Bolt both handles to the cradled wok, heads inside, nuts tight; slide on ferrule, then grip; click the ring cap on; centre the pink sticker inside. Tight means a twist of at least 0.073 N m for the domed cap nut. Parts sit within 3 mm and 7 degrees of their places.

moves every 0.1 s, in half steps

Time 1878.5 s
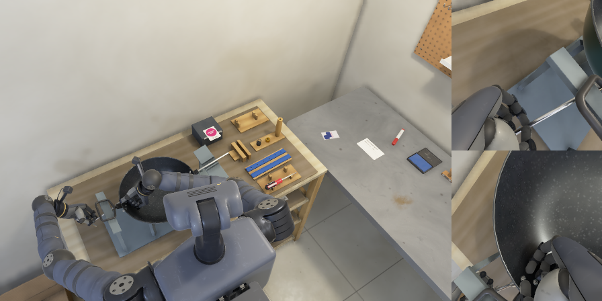C552 R400831436418547467527582551004t517533607i518560608m506544574r490540566l479539559e511804436 L372848424571558460501443418000t518461605i519447607m507455563r490457556l478459551e374787356

L500500500
R498500499501500498500i500501500
hold
hold
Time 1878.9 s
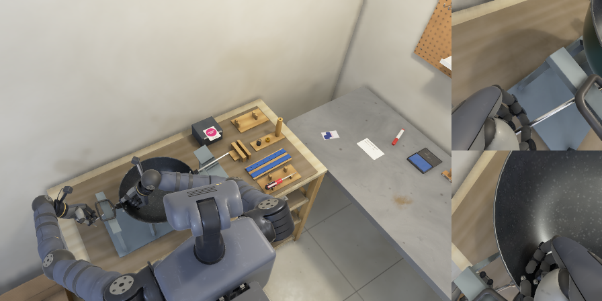C552 R400831436419548468527581552004t518534606i518561607m506544574r490540566l479539559e511803436 L372848424571558460501443418000t518461605i519447607m507455563r490457556l478459551e374787356

hold
R498502499i500500501
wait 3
R497500501
Ri499501501
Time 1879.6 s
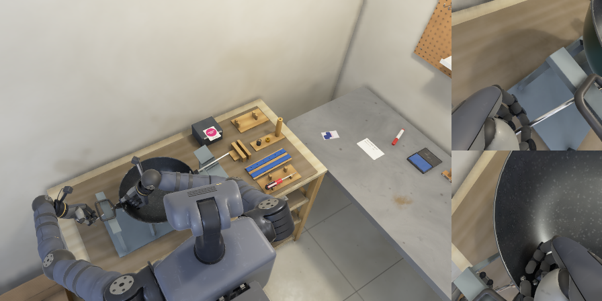C552 R400831436419548468527581552003t517533606i518560608m506544574r490540566l479539559e511803436 L372848424571558460501443418000t518461605i519447607m507455563r490457556l478459551e374787356

hold
hold
R498502499t500505500i500495501
R496502498i501495500
R496502498499500502500t500502500i501495500
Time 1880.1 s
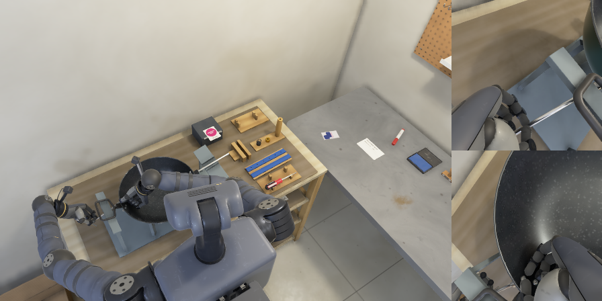C552 R400831436418548468527581552000t517536607i519556608m506544574r490540566l479539559e511803436 L372848423571558460501443418000t518461605i519447607m507455563r490457556l478459551e374787356

Rt500498499i501495500 Lt505475483i508527470
Ri500495500
Rt500500499i500500499
Rt500504498i500499498m500500498r500500498l500500498
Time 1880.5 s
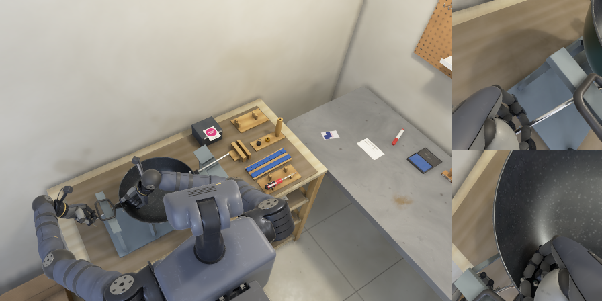C552 R400831436418547468527581551000t517534606i519553607m506544574r490540566l479539559e511804436 L372848424571558460501443418000t518460605i519447607m507455563r490457556l478459551e374787356

Rt501506498m500500497r500500497l501500497
Ri501497499m500500497
Rm500500497r500500497l501501497
Rm500500497r500500497
